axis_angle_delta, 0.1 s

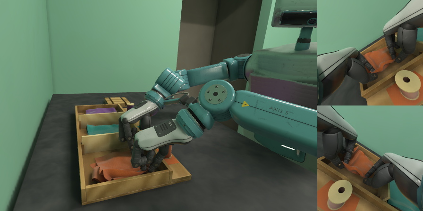R 686 -23 827, 13 26 -96, 99 4 15, 0, tips 15 31 124, 18 45 123, 7 44 67. L 685 61 828, 13 -25 -96, -99 2 -14, 0, tips 15 -28 124, 18 -44 123, 7 -44 67. Base. Camera 817 428 1087, -39 -88 -28, -92 38 7

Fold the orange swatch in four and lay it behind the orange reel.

right position: 0.7 -0.2 1.2; rotation: -0.08 -1.00 0.00 1.0; thumb: 0.0 0.4 -0.1; index: 0.0 -0.4 -0.1; middle: 0.0 0.0 0.0
left position: 0.7 -0.1 1.2; rotation: -0.08 -1.00 0.00 1.0; gripper: 0.0; thumb: 0.0 -0.2 -0.1; index: 0.0 0.1 0.0; middle: 0.0 0.0 0.0
base: 0.0 0.0 0.0
